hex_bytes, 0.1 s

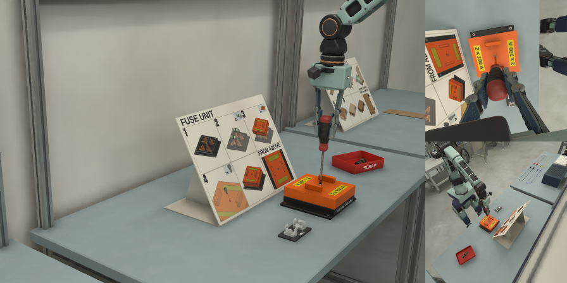R 319 390 1445, -2 100 0, 87 1 -50, 28. Base. Camera 610, 1 29 96, 100 -2 0

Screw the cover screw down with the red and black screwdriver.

7FE7F780080B7FDAC2DC9800800800
